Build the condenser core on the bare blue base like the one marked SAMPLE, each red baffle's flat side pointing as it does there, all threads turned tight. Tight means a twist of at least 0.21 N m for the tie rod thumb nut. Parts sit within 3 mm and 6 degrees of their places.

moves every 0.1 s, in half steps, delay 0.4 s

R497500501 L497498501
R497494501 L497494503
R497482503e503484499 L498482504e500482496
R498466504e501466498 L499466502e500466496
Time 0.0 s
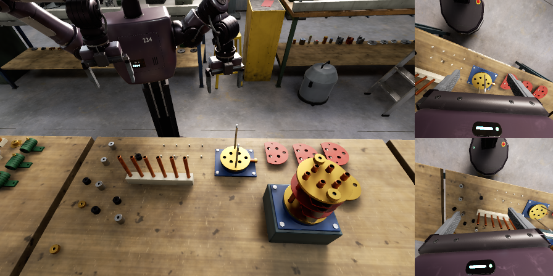C548 R416594402500600500597500523110e344528427 L512615419500600500597500523110e530534492

R498454504e503456499 L497454501e498456495
R497450503e504456502 L497448503e495454496
R497452501e504458500 L498450504e496456498
R497458501e503460497 L497458501e498458495
R499462502e502460496 L497460501e501460494
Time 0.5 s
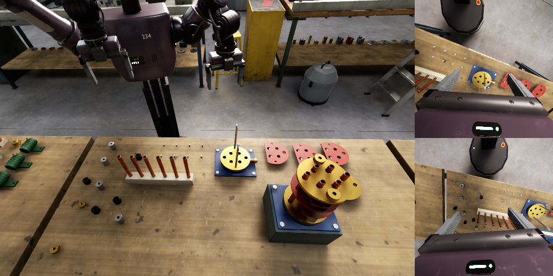C548 R416589402500600500597500523110e344524427 L512610418500600500597500523110e530530492

R499460502e501460498 L497458501e500458496
R497458503e503460499 L499458502e497458497
R497462503e501462498 L498464504e500460496
R497476503e499468493 L497476503e503468493
hold
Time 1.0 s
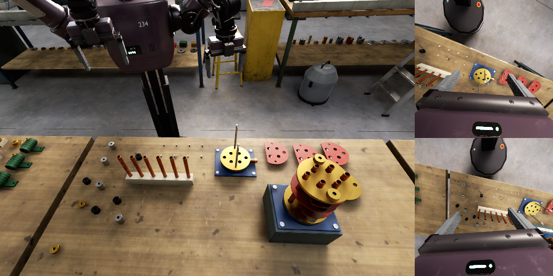C548 R416577402500600500597500523110e345512427 L512597419500600500597500523110e530519492

hold
hold
hold
hold
B501501500
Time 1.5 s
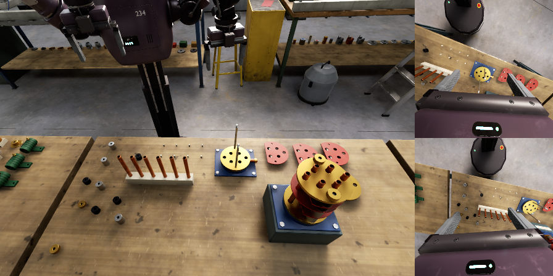C548 R416570402500600500597500523110e344503426 L512591419500600500597500523110e530510492

R498498504 B505507501
L499498502 B511517502
B517527503
B523535504
B528542505
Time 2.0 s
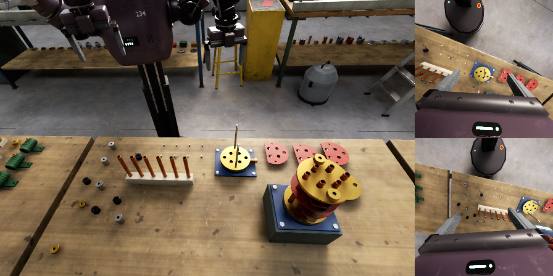C548 R416570402500600500597500523110e344504427 L512591419500600500597500523110e530510492

B531548505
B533552505
B534554506
B535554506
B534552506
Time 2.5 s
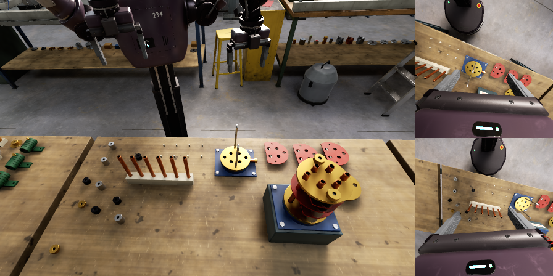C548 R438570395500600500597500525110e363503419 L534591412500600500597500525110e548510487

B532549505
B529544505
B525538504
B519530503
B513521502
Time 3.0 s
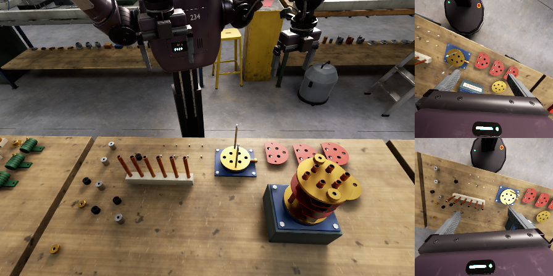C548 R474570384500600500596500527110e397504407 L569591404500600500596500527110e581510479

B507511502
hold
hold
hold
hold
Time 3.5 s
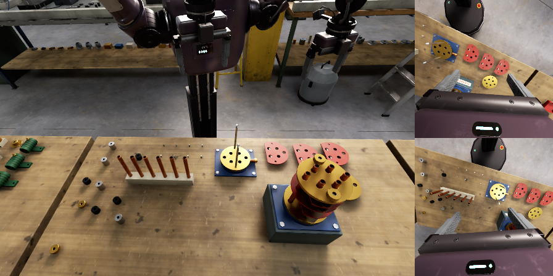C548 R495570378499600500596500528110e419504400 L589591399500600500596500528110e603510474

hold
hold
hold
hold
hold
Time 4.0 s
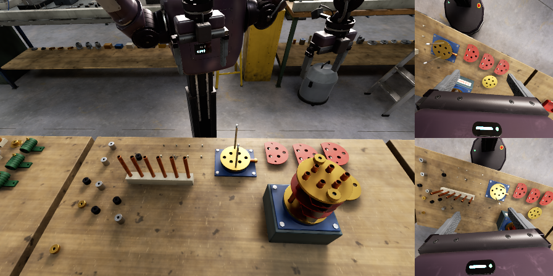C548 R493570378500600500596500528110e421504399 L588591399500600500596500528110e603510474

hold
hold
L501500503
L506500505499502502500
L509500509498504504500
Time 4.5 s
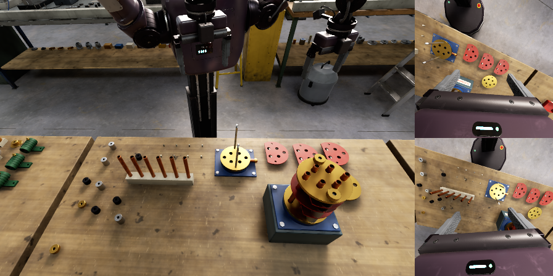C548 R494570378500600500596500528110e421504399 L589591399500600500596500528110e604510474

L511500514498504504500
L511500517497506505500e506508519
L513502518496508507500e508512524
L517506520495510509500e510518528
L516510522494512511500e514522530
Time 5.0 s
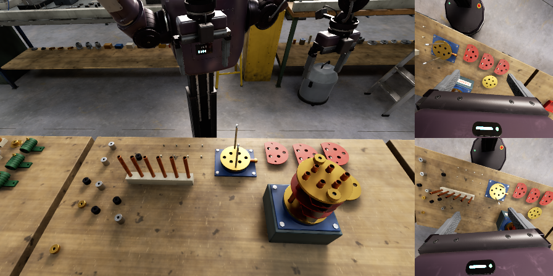C548 R494570378500600500596500528110e421504399 L591591400498600499596502526110e605511475

L514512525494514512500e516526533
L510514528493518514500e518532534
L504520527491520518500e519540533
L496524525490524520500
L489528521488528519500
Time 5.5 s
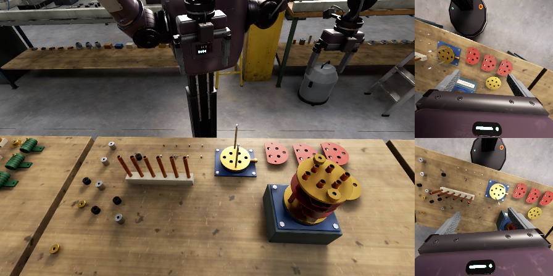C548 R494570378500600500596500528110e421504399 L595593405489599496598512517110e608516483

L479530518485532519500
L469532516482536522500e521562520
L460534511481540524500e525570513
L449536507478546525500e526572502
L437534503474550525500e523572494
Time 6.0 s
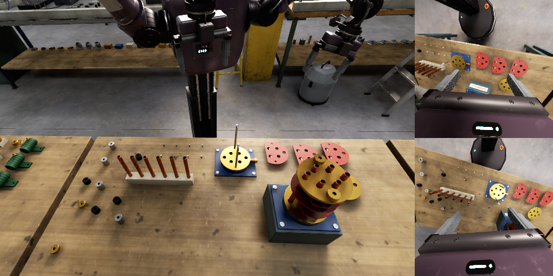C548 R494570378500600500596500528110e421503399 L595600412470595491595529492110e613528494

L428530501472552524500e523574485
L419526501470556523500e523574474
L410522500466562523500e520570461
L407518501464564522500
L405514505464566522500e514558442
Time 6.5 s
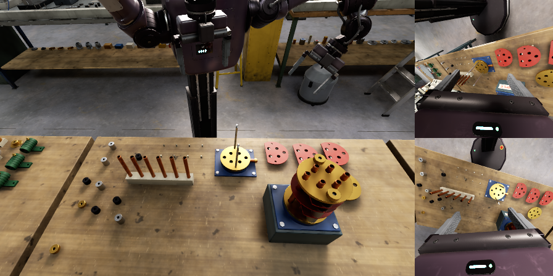C548 R494570378500600500596500528110e421504399 L583610413444582490573543447110e619546497

L405512509463568519500e511548431
L411508510459568517500e509534426
L422508511461566514500e505522421
L435510509461562509500e499510423
L451512504461558507500e498496427
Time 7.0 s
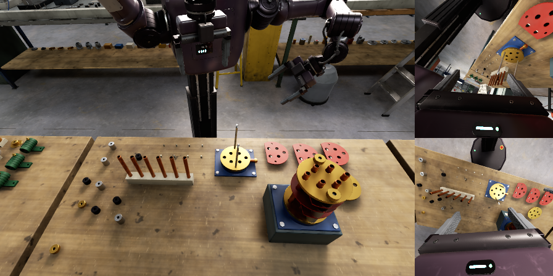C548 R494570378500600500596500528110e421504399 L558616413426567506518528406110e624564486

L464514495462554503500e493482427
L478516486462548499500e492474433
L489518478463544494500e492466437
L498518474464542491500e484460440
L506518471466540487500e486454445
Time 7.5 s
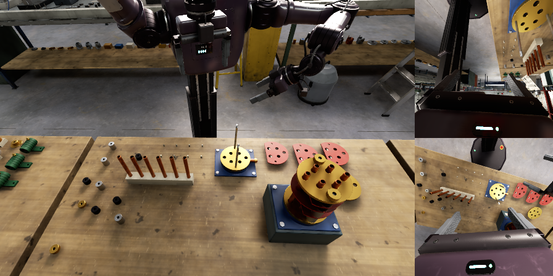C548 R494570378500600500596500528110e421503399 L540619415429565526459491409110e625569466

L516518470469538486500e484450453
L523516469470536484500e479442462
L530512468472534481500e479444467
L536508469474532480500e478446473
L541506469478530482500e475444478
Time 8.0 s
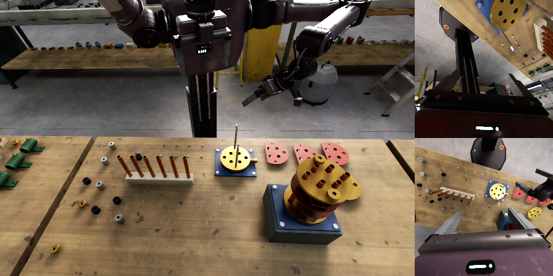C548 R494570378500600500596500528110e421503399 L540624408447580528425470441110e622559449

L543504468481526481500e475444483
L545500469482524479500e474448484
L546496472483524480500e476452490
L545492474487520482500e477458492
L544490476489518483500e478460495
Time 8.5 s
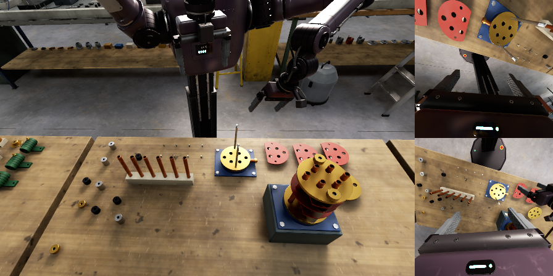C548 R494570378500600500596500528110e421504399 L550627398469593521407475475110e617544441

L540488480490516484500e480462499
L535488484491512486500e480468499
L532488487493510487500e485474499
L526490489494508490500e486480497
L518492491496506491500
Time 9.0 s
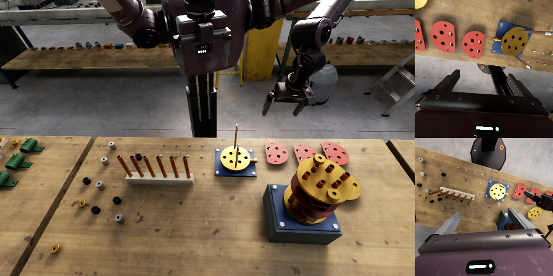C548 R494570378500600500596500528110e421504399 L563626390489599512401489497110e610531440

L511494497497504494500
L504496500
hold
hold
hold
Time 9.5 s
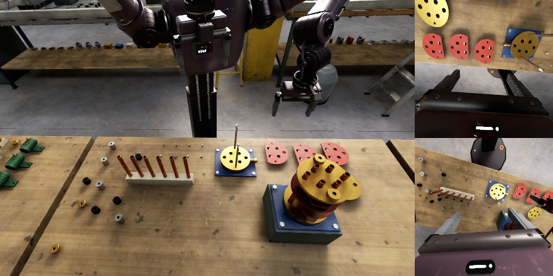C548 R494570378500600500596500528110e421503399 L570623387500600507400499505110e607524440

hold
hold
L495498504
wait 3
L499510502
L499524502e505520487
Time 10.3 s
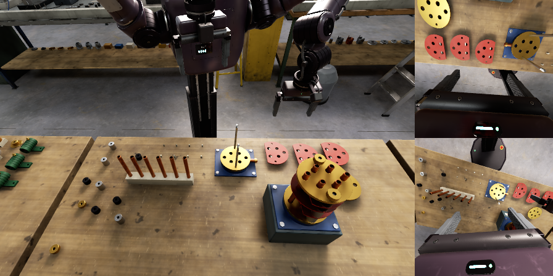C548 R494570378500600500596500528110e421503399 L570623387500600507400500506110e607524441

L497544501e514544478
L497566501e517560471
L499586502e518570466
L499600502e511572465
L498606504e508576468
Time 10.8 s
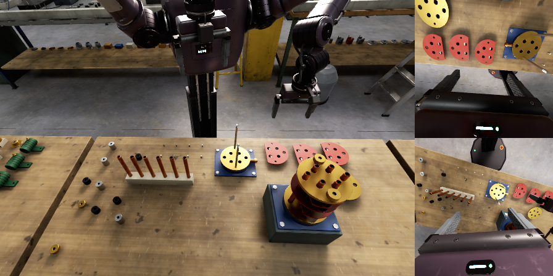C548 R494570378500600500596500528110e421503399 L570627387500600507400500506110e607526440

L498602504e502576470
L498590504
L498574504e495552479
L499548502e500542491
L499526502e500530496
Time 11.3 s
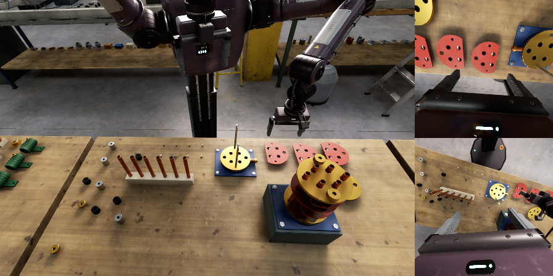C548 R494570378500600500596500528110e421504399 L570653387500600507400500506110e611544431

L499512502
L499506502
hold
hold
hold
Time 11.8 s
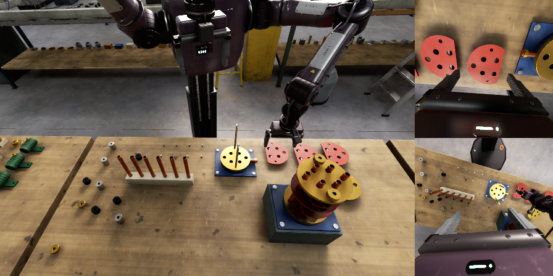C548 R494570378500600500596500528110e421504399 L570668387500600507400500506110e611557428

R494508495502494501460
R489518486502488501460e501498503
R479532471504478502460e500494509
R468546457507468504500e502498501
R462558444509458505500e508508484
R458568433509452505460e517514473
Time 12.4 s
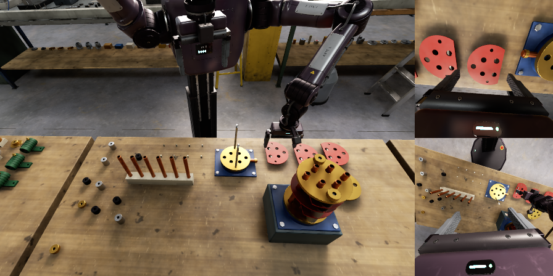C548 R494571378499600501595500530110e421504399 L570669387500600507400500506110e611558427

R455572430508450506460e525514470
R454572429507448508471e534512470
R453570430507448508500e539514468
R452570432504448509500
R448572435503448511500e534532457
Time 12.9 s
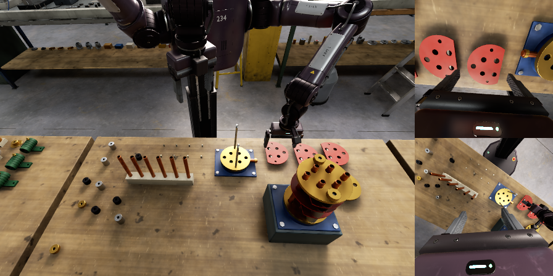C548 R486585364495600507581500559073e423505397 L570669387500600507400500506110e611558427

R445574437503448511500e525542452
R438576441503448511500e512546455
R434574445501446512500e496554455
R430574452499446511500e485554460
R426574459499446511500e475556467
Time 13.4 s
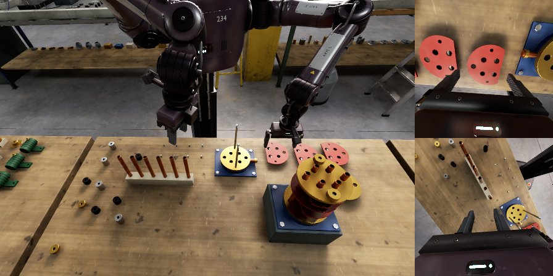C548 R473605344482598508543500590044e431510388 L570669387500600507400500506110e611558428

R423574467498446512500e460560473
R421572470496448512500e446566479
R419570474494448511500e432568487
R417570477494448511500e424568499
R416570479493448510500e421572509
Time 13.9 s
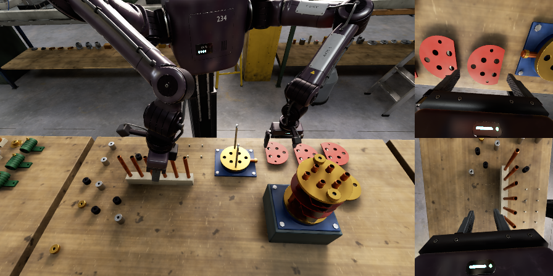C548 R454626329470595499493499600044e428523377 L570669387500600507400500506110e611558428

R418572480493448510500e420572519
R421570479491448509500e418572532
R422568480489450508500e419570543
R435560482490458506500e430564547
R448552487491466504500e449550541
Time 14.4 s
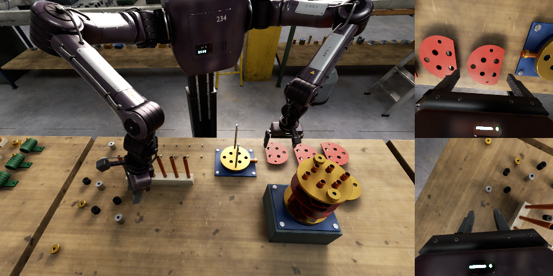C548 R432646322466592479447500585044e408541376 L570669387500600507400500506110e611558428

R471536491495480502500e476532521
R492522498497492501500e494522503
R504510500e502514501
R504506500e504512497
Re505504494
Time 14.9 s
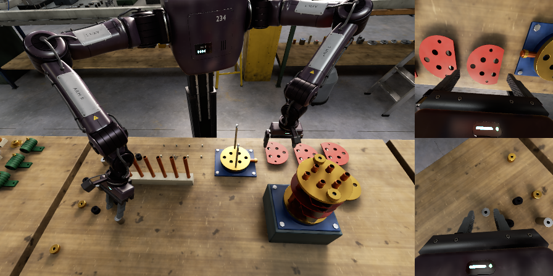C548 R412665316473587459417500555044e388558387 L570669387500600507400500506110e611558428

R501498503
hold
hold
hold
hold
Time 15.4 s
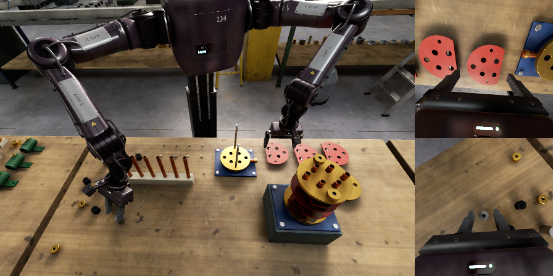C548 R411669315473586457415500552044e387562389 L570669387500600507400500506110e611558428

R503496504
hold
R503496504
hold
R501496503
hold
R501502503
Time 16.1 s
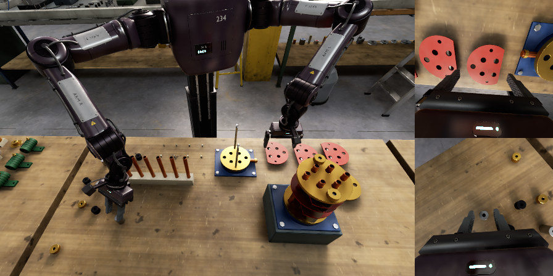C548 R411668316474587457415500552044e387562389 L570669387500600507400500506110e611558427

R503510504
R503520504500498500500e504518493
R502528501e504524493
R502530501e509524491
R502528501e512522490
R501524503
R501518503
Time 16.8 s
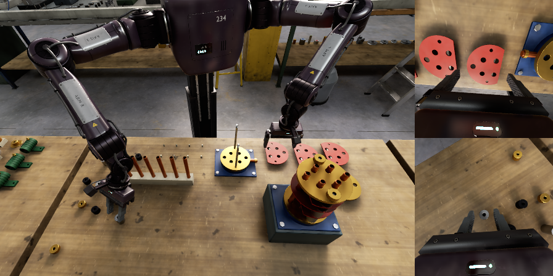C548 R412671316474587457415500552044e387563388 L570669387500600507400500506110e611558428

R501512503
hold
hold
R501496503500500500460
R501496503500500500460
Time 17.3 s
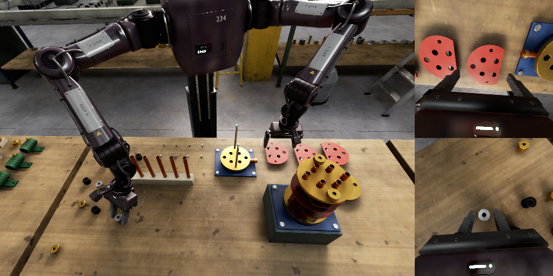C548 R412679315474587457414500552044e389568387 L570669387500600507400500506110e611558427

R501498503500500500460
hold
R501498503500500500467
hold
hold
hold
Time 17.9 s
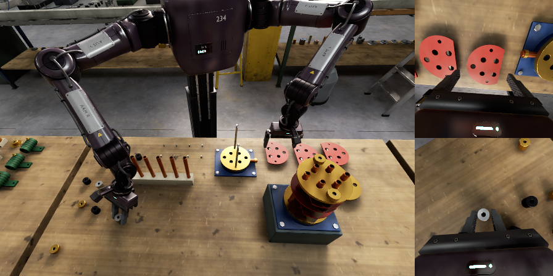C548 R412680316474587457414500552026e389569387 L570669387500600507400500506110e611558427

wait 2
R502486501
R504472502
R514452507500494500500
R528436515500488500500
R552428525500476500500
R573428533500466500500
R584428534500464500500
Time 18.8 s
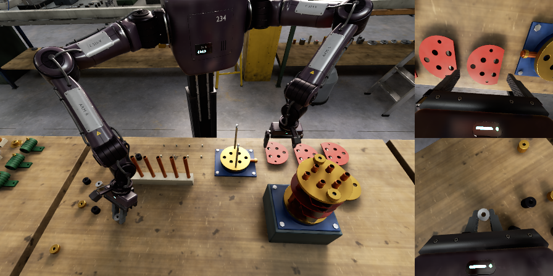C548 R412677316474587457414500552024e388568387 L570669387500600507400500506110e611558427

R584430534500464500500
R584428534500462500500e498480504
R583428536500462500500
R584430537500462500500
R586432538500462500500
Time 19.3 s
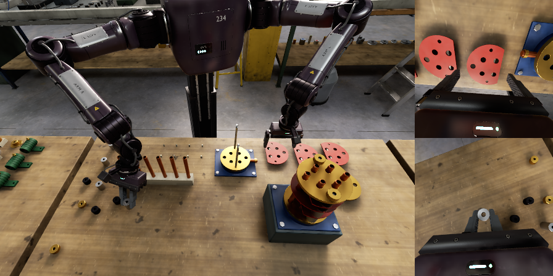C548 R427659322485587453404500530024e382563394 L570669387500600507400500506110e611558427

R590436540500462500500
R592444543500462500500
R594452544500460500500e530472468
R599460544500460500500e538472461
R602468546500460500500e544474458
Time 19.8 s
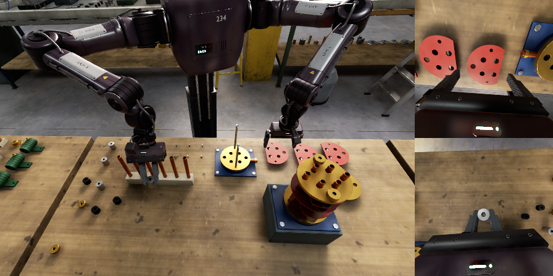C548 R450639332503587450400500493024e382559395 L570669387500600507400500506110e611558427

R605478550501460498500e553478455
R605486550501460498500e560480454
R604494552500460500500e567482454
R604500552500462500500e573486455
R604502552501464498500
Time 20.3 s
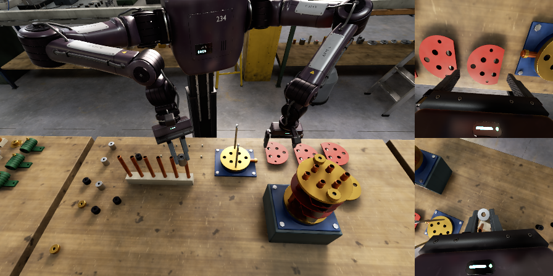C548 R477627343521587455410499457024e391552386 L570669387500600507400500506110e611558427

R597502548501464498500
R590502544500466500500
R567508535500476500500
R543514525498484499500
R519514512
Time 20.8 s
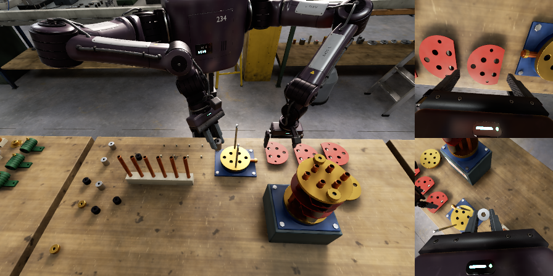C548 R506626357536587466431500427024e410547374 L570669387500600507400500506110e611558428

R503510504501498498500
R496506503
R496504503
R497502501
hold
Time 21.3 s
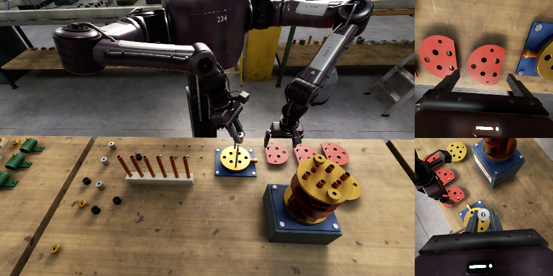C548 R523629364542587473448499415024e423549368 L570669387500600507400500506110e611558428

hold
hold
hold
hold
R496498503
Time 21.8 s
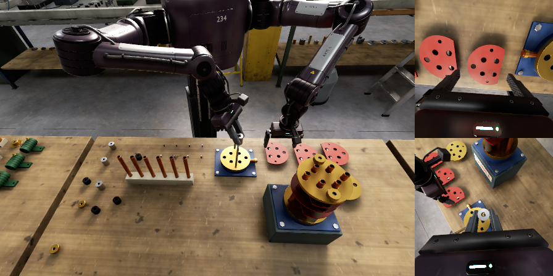C548 R522631364542587474448500415024e423550368 L570669387500600507400500506110e611558428

hold
R496498503
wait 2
R499504502e507496499
R502510501497500501500
R500514500
R499514502
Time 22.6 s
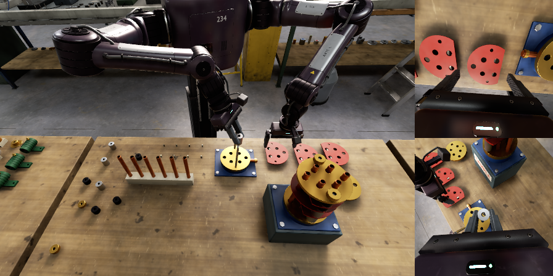C548 R522630364542587474448500415024e422550368 L570669387500600507400500506110e611558428

R498512504
R498510504
hold
hold
hold
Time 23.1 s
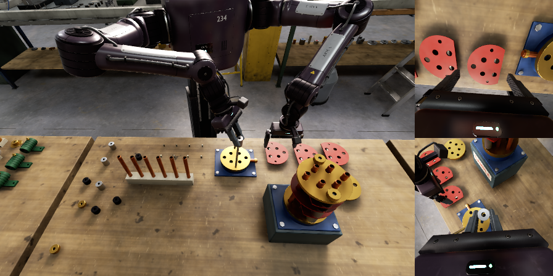C548 R522634364542587473448499415024e424550368 L570669387500600507400500506110e611558427

R497508501
R497520501
R499536502
R499550502
R498560504
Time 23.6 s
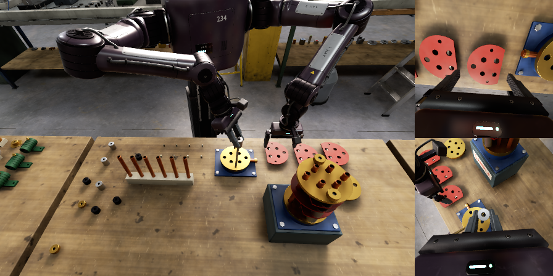C548 R522635364542587473448499415024e424551367 L570669387500600507400500506110e611558428

R499562502
R498562504
R498562504
R498560504e514528498
R498558504e513528498
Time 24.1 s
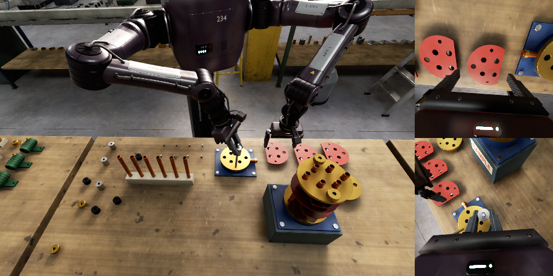C548 R522648364542587473448499415024e425558366 L570669387500600507400500506110e611558428

R498546504e508526497
R498532504
R498520504
R498514504502500501515
hold
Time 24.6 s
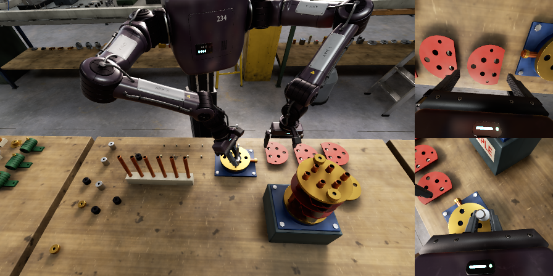C548 R522665364542587473448499415023e428567366 L570669387500600507400500506110e611558427

R498502504
hold
hold
hold
hold
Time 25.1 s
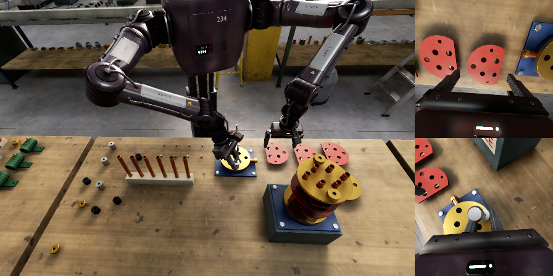C548 R522670364542587474448499415033e429570366 L570669387500600507400500506110e611558428

R491490504
R482480509
R469462511
R456446506500498500506
R444436487500496500500
R437430465500496500500
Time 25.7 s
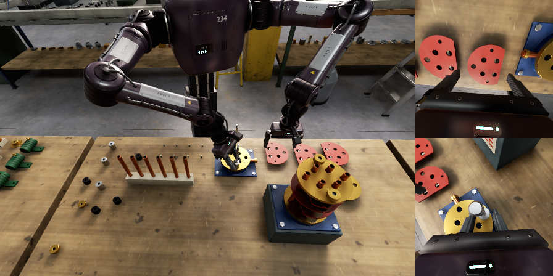C548 R521668365542587474448499415038e428570366 L570669387500600507400500506110e611558428

R436426453500496500500e419454539
R435426452500496500500e422456545
R432428453500496500500
R429432454500494500500
R423438458500494500500
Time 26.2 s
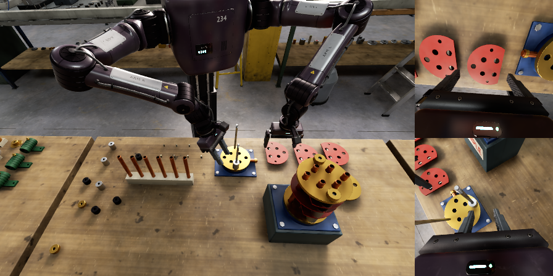C548 R508652361543587475450499414044e412561371 L570669387500600507400500506110e611558428

R414446462500496500500
R408456465500496500500
R401466469500494500500
R398478476
R395486481502496501500
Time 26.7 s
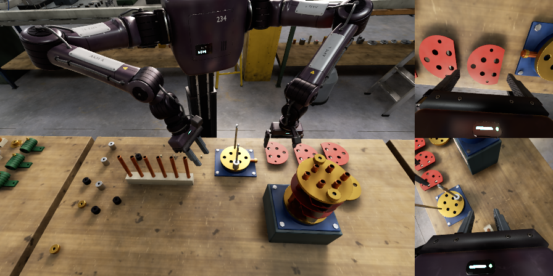C548 R488634348544587477454500411044e390554386 L570669387500600507400500506110e611558428

R393492485501494503500
R395498486499496502500
R396502489500496500500
R394506492500494500500
R394512497
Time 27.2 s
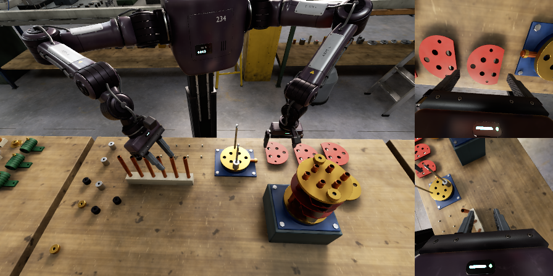C548 R459627340546586479458501409044e375560406 L570669387500600507400500506110e611558428

R396520500499496502500
R399532508499494502500e495516522
R403542513500494500500e497518519
R409552518500494500500
R413562525
